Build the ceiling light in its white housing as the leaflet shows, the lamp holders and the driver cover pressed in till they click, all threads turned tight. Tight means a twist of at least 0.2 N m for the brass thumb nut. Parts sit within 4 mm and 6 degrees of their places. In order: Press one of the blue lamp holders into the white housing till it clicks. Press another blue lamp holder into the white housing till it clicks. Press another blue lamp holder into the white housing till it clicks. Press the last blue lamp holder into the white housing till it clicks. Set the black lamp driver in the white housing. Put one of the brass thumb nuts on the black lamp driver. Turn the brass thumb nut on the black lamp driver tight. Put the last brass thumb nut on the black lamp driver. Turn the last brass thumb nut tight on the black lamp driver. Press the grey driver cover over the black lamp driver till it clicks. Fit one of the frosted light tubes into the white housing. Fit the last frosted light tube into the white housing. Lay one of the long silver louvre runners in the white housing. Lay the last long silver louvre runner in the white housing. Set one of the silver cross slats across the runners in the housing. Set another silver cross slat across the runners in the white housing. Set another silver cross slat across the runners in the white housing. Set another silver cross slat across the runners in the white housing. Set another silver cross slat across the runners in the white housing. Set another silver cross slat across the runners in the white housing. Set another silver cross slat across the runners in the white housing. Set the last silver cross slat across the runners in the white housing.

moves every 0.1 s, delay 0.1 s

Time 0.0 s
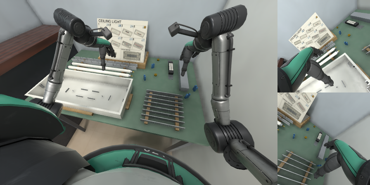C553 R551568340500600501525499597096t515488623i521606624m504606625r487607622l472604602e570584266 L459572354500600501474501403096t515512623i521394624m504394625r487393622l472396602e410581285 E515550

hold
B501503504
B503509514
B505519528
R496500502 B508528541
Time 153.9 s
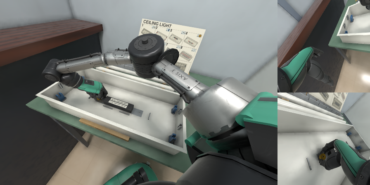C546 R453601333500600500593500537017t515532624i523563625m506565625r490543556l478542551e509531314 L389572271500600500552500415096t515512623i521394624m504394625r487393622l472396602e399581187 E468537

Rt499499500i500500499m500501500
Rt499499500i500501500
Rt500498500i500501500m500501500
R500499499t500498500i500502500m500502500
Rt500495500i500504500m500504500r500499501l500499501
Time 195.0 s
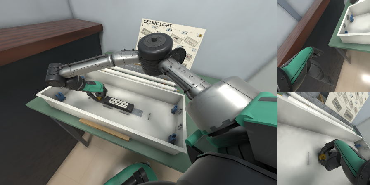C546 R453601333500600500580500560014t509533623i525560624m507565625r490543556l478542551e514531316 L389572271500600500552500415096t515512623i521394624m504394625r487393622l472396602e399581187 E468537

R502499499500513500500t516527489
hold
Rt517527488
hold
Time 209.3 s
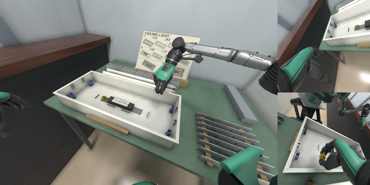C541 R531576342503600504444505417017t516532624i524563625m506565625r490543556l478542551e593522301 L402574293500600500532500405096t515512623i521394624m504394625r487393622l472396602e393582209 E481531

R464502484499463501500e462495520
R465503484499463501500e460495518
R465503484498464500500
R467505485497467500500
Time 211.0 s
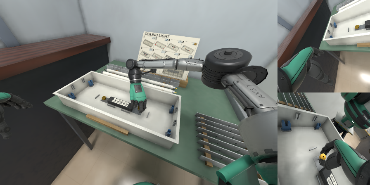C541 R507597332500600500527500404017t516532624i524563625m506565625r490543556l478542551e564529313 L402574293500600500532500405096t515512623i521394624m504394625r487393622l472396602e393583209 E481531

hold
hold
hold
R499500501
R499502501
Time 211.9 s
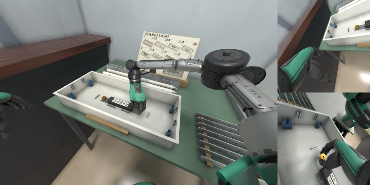C541 R507599332499600501527501404017t516532624i524563625m506565625r490543556l478542551e563530313 L402574293500600500532500405096t515512623i521394624m504394625r487393622l472396602e393583209 E481531

R500505500
R500504500
R500503500
hold
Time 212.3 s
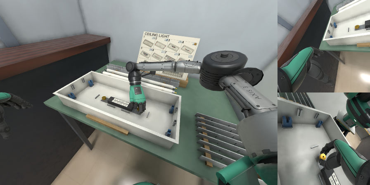C541 R506601332499600501527501404017t516532624i524563625m506565625r490543556l478542551e563531313 L402574293500600500532500405096t515512623i521394624m504394625r487393622l472396602e393583209 E481531

hold
hold
R500502500
R500504500
R500505500
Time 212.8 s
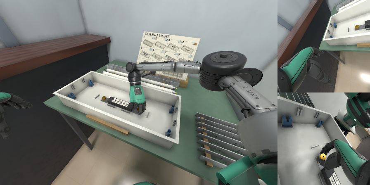C541 R506602333499600501527501404017t516532624i524563625m506565625r490543556l478542551e563532313 L402574293500600500532500405096t515512623i521394624m504394625r487393622l472396602e393583209 E481531

R500504500
hold
hold
R500500499500523500500t500516495i499492497m499491497e514497498
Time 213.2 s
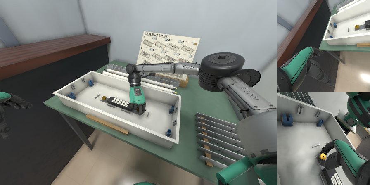C541 R506603333499600501527501404017t516532624i524563625m506565625r490543556l478542551e562532313 L402574293500600500532500405096t515512623i521394624m504394625r487393622l472396602e393583209 E481531

R500500499500545500500t500517494i499491497
R501500499500556501500t500518494
R501500498500556501500e549499485
R500500498500556501500t501516495i498493498m500492497
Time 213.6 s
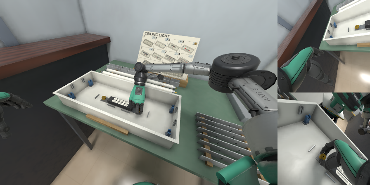C541 R507603332500600501467501406017t515532624i524562625m506565625r490543556l478542551e578532309 L402574293500600500532500405096t515512623i521394624m504394625r487393622l472396602e393583209 E481531

R499500498500556500500t502518494i498492498m500491497e545494479
R499500498500557500500
R499500499500553501500i499492497m500492497e537492476
R499500499500534502500
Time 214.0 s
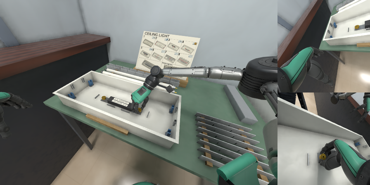C541 R507603332500600501409501459017t514531624i524562625m505564625r490543556l478542551e596529300 L402574293500600500532500405096t515512623i521394624m504394625r487393622l472396602e393583209 E481531

hold
hold
hold
R499500500500515499500
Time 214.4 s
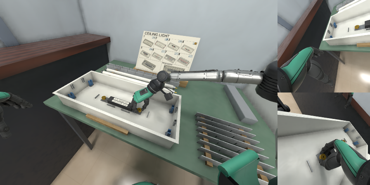C541 R507602331499600501402499479017t514531624i524561624m506564625r490543556l478542551e598528298 L402574293500600500532500405096t515512623i521394624m504394625r487393622l472396602e393583209 E481531

R499500500500531499500
R500500500500538500500t504519494i498493498
R499501501500537500500
R498501501500535499500e504498496 Le500500499
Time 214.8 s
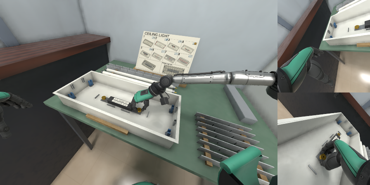C541 R507602331498600501402498519016t512532624i524562625m506565625r490543556l478542551e602525294 L402574293500600500532500405096t515512623i521394624m504394625r487393622l472396602e393583210 E481531

R498501500499534498500t506518494m499491496e504511498 Le500500499
R498502500499537498500e503519501
R498501501500542498500e496521507
R498500501501546499500
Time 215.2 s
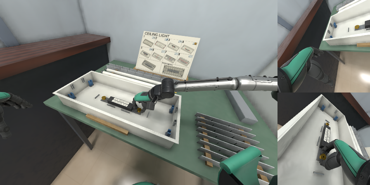C541 R506603331499600500424499565016t514532624i524562625m505565625r490543556l478542551e604531294 L402574293500600500532500405096t515512623i521394624m504394625r487393622l472396602e393583209 E481531

R498500501501551499500
R498500501501548499500
R499500501501530499500
R499500501
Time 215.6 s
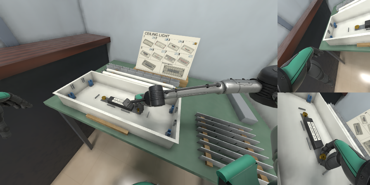C541 R506603331499600501480499598016t514532624i524562625m505565625r490543556l478542551e594533302 L402574293500600500532500405096t515512623i521394624m504394625r487393622l472396602e393583209 E481531

R500500501500502499500
hold
R499500501500507499500e492498505
R499500502500527499500
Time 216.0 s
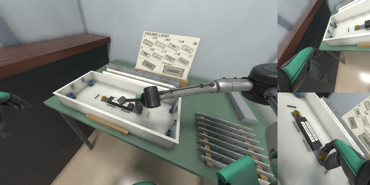C541 R506603332499600501485499599017t515532624i524562625m505565625r490543556l478542551e593533303 L402574293500600500532500405096t515512623i521394624m504394625r487393622l472396602e393583209 E481531

R499500503500546500500e457501522
R499500503500555499500
R499500503500557499500e450508519
R499500502500557499500e452502514
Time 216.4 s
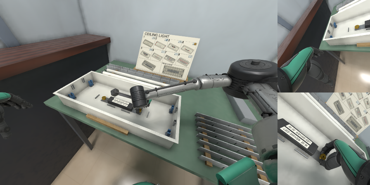C541 R506603332499600501547500588017t515532624i524562625m505564625r490543556l478542551e575535311 L402574293500600500532500405096t515512623i521394624m504394625r487393622l472396602e393583209 E481531

R500500502500551499500e459490509
R500499502500530499500
R500499501500511499500
hold
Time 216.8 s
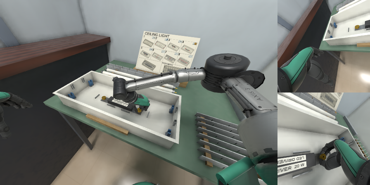C541 R506603332499600501587500549016t515532624i524562625m505565625r490543556l478542551e565533313 L402574293500600500532500405096t515512623i521394624m504394625r487393622l472396602e393583209 E481531

hold
Rt503512496i499494498m501494497
Rt501503500i500499500m500499500e498494500
R500499501t500499500i500501500m500501500
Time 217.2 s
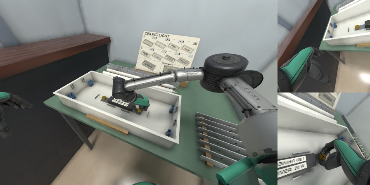C541 R506603332499600501587500549018t515531624i524562625m505565625r490543556l478542551e564532313 L402574293500600500532500405096t515512623i521394624m504394625r487393622l472396602e393583209 E481531

Rt500499500i500502500m500501500
Rt500499500i500502500m500502500
Rt500498500i500503500m500502500
Rt500495500i500505500m500505500r500499502l500499501
Rt500494500r501497503l501498505
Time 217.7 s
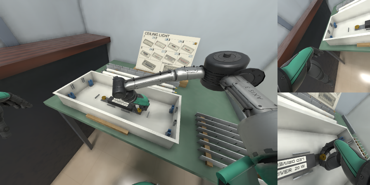C541 R506602332499600501587500549024t515528624i524566625m505568625r490543556l478542551e564531313 L402574293500600500532500405096t515512623i521394624m504394625r487393622l472396602e393583209 E481531

Rt500496500i500503500m501502500r500499505l500499503
Rm501499500r500499503l501498506
R500500500500493500500r500501505e502492499
R501500499500471500500r500499505e515485496
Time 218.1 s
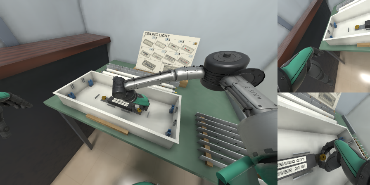C541 R506602332499600501587500549031t515524624i524569625m506570625r490541561l478540556e564530313 L402574293500600500532500405096t515512623i521394624m504394625r487393622l472396602e393583209 E481531

R503499498500450500500r500499504l500500502
R503499498500440500500r500500502
R502499499500438500500r500500501
R501500499500438500500e557498475
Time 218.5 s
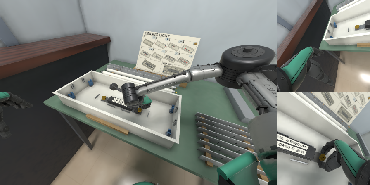C541 R506602332500600501535500594031t515524624i524570625m506570625r490540565l478539559e581526308 L402574293500600500532500405096t515512623i521394624m504394625r487393622l472396602e393583209 E481531

R500500499500439501500
R500499499500442501500
R501500499500446501500e537502474
R501500500500454501500
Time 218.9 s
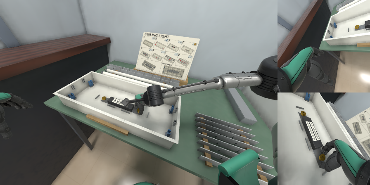C541 R506603332501600500452500588031t515524624i524570625m506570625r490540566l478539559e600527297 L402575294500600500532500405096t515512623i521394624m504394625r487393622l472396602e393583209 E481531

R501499501500461501500
R501499501500466501500
R499499501500471501500
R499500501500483501500m501504501
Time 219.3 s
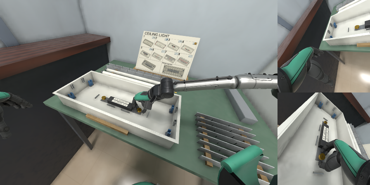C541 R507602332500600501413499549029t515524624i524569625m506566624r490540566l478539559e603526294 L402574293500600500532500405096t515512623i521394624m504394625r487393622l472396602e393583209 E481531

Rm501506502
Rm501508502
Rm501509502
Rm501509502
